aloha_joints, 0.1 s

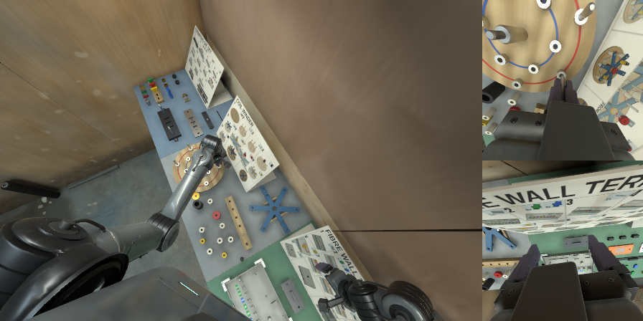R joints 37 77 -80 132 -63 -35 166, 221 -325 227, 0 0 -100, -50 -87 0, 94. L joints 3 0 7 85 1 -88 55, 446 294 113, 1 0 -100, 89 -46 0, 9. Torso joints 681. Base. Head 29 68. Camera 210 28 969, 33 18 -93, 48 -88 0
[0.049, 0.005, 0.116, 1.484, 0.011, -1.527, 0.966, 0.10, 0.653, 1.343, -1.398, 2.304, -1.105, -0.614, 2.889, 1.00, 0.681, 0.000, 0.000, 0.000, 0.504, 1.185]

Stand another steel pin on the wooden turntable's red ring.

[0.041, 0.004, 0.119, 1.490, 0.010, -1.526, 0.964, 0.00, 0.653, 1.342, -1.398, 2.305, -1.105, -0.614, 2.889, 1.00, 0.681, 0.000, 0.000, 0.000, 0.502, 1.185]
